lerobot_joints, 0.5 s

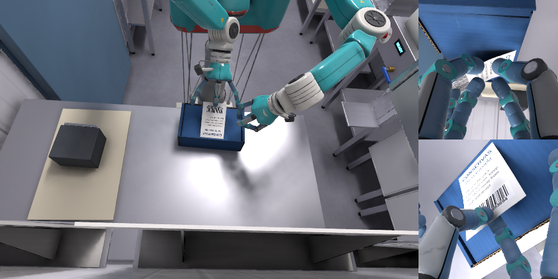R joints 118 26 -116 121 60 -67 -41, 433 -76 1034, 63 -9 -77, -76 12 -64, 0, tips 0 -2 121, 73 0 123, 0 8 123, -72 0 123. L joints 81 29 -72 68 -69 71 87, 504 0 1041, -17 -48 -86, 77 49 -42, 15, tips 0 14 123, 15 0 123, 0 -14 123, -14 0 123. Torso joints 532. Base. Camera 863 -187 1649, -44 11 -89, 9 99 8
{"right_j1.pos": 117.6, "right_j2.pos": 25.6, "right_j3.pos": -116.3, "right_j4.pos": 121.1, "right_j5.pos": 59.7, "right_j6.pos": -66.6, "right_j7.pos": -41.5, "right_grip.pos": 0, "right_thumb_x.pos": 0.0, "right_thumb_y.pos": -2.5, "right_thumb_z.pos": 120.7, "right_index_x.pos": 72.8, "right_index_y.pos": 0.0, "right_index_z.pos": 123.4, "right_middle_x.pos": 0.0, "right_middle_y.pos": 7.8, "right_middle_z.pos": 122.8, "right_ring_x.pos": -72.4, "right_ring_y.pos": 0.0, "right_ring_z.pos": 123.1, "left_j1.pos": 81.4, "left_j2.pos": 28.6, "left_j3.pos": -71.7, "left_j4.pos": 68.4, "left_j5.pos": -68.8, "left_j6.pos": 70.7, "left_j7.pos": 86.6, "left_grip.pos": 12, "left_thumb_x.pos": 0.0, "left_thumb_y.pos": 14.3, "left_thumb_z.pos": 123.3, "left_index_x.pos": 14.7, "left_index_y.pos": 0.0, "left_index_z.pos": 123.4, "left_middle_x.pos": 0.0, "left_middle_y.pos": -14.1, "left_middle_z.pos": 123.3, "left_ring_x.pos": -14.1, "left_ring_y.pos": 0.0, "left_ring_z.pos": 123.0, "t1.pos": 532.2, "forward.pos": 0.0, "left.pos": 0.0, "turn_left.pos": 0.0}

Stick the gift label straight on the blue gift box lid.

{"right_j1.pos": 114.1, "right_j2.pos": 23.7, "right_j3.pos": -116.6, "right_j4.pos": 120.5, "right_j5.pos": 59.2, "right_j6.pos": -65.5, "right_j7.pos": -40.5, "right_grip.pos": 0, "right_thumb_x.pos": 0.0, "right_thumb_y.pos": -1.0, "right_thumb_z.pos": 120.0, "right_index_x.pos": 73.3, "right_index_y.pos": 0.0, "right_index_z.pos": 122.7, "right_middle_x.pos": 0.0, "right_middle_y.pos": 3.2, "right_middle_z.pos": 120.4, "right_ring_x.pos": -72.1, "right_ring_y.pos": 0.0, "right_ring_z.pos": 123.3, "left_j1.pos": 82.0, "left_j2.pos": 21.7, "left_j3.pos": -73.1, "left_j4.pos": 63.2, "left_j5.pos": -70.4, "left_j6.pos": 68.2, "left_j7.pos": 87.9, "left_grip.pos": 12, "left_thumb_x.pos": 0.0, "left_thumb_y.pos": 14.2, "left_thumb_z.pos": 123.6, "left_index_x.pos": 14.4, "left_index_y.pos": 0.0, "left_index_z.pos": 123.6, "left_middle_x.pos": 0.0, "left_middle_y.pos": -14.4, "left_middle_z.pos": 123.4, "left_ring_x.pos": -15.1, "left_ring_y.pos": 0.0, "left_ring_z.pos": 123.4, "t1.pos": 532.2, "forward.pos": 0.0, "left.pos": 0.0, "turn_left.pos": 0.0}
